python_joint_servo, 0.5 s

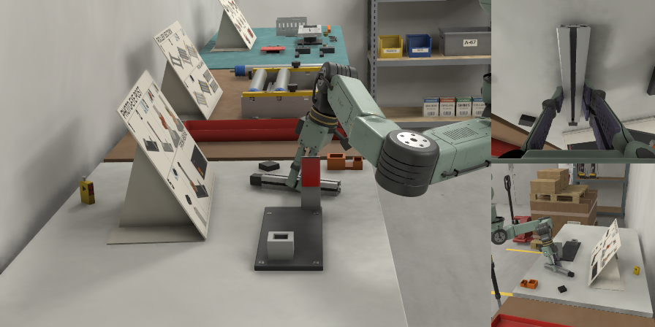R joints -32 90 74 129 97 91 125, 601 -245 28, 27 -23 -93, 65 76 0, 29. Torso joints 596. Base. Camera 1157 1351 583, -25 -92 -29, -96 27 -4
arm.servo_j([-0.563, 1.575, 1.290, 2.251, 1.693, 1.584, 2.183])
arm.gripper.move(0.029)
torso.move(0.596)
base.move(0.000, 0.000, 0.000)

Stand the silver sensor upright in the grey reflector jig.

arm.servo_j([-0.554, 1.635, 1.176, 2.190, 1.575, 1.665, 2.124])
arm.gripper.move(0.017)
torso.move(0.594)
